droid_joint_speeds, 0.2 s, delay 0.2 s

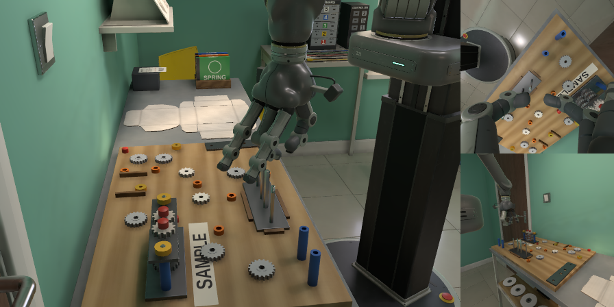R joints -43 37 -30 106 12 51 -29, 558 179 206, -1 0 -100, 97 26 -1, 22, tips 0 -24 158, 30 125 157, 0 21 160, -30 125 157. Torso joints 847. Base. Camera 1016 761 555, -46 -78 -43, -86 51 0

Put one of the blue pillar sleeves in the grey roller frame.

[-0.36, 0.44, -0.18, -0.46, 0.27, 0.23, 1.09, 0.85, 0.000, 0.000, 0.000, 0.000, 0.000, 0.000, 0.000, 0.000, 0.000, 0.000, 0.000, 0.000, 0.000, 0.000, 0.000, 0.00]
